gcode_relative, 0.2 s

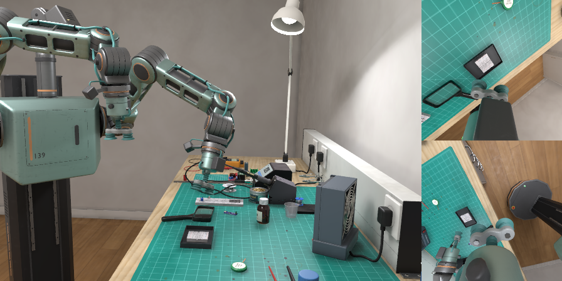R 526 16 277, 1 5 -100, -81 -58 -3, 40. L 621 212 126, 13 -41 -90, -3 -91 41, 40. Camera 1382 -428 427, -74 65 -16, 66 75 2

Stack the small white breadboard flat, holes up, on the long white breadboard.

T2 G91 G1 X5.5 Y-9.7 Z-19.4 A-0.1 B-2.7 C-5.7 S40.0
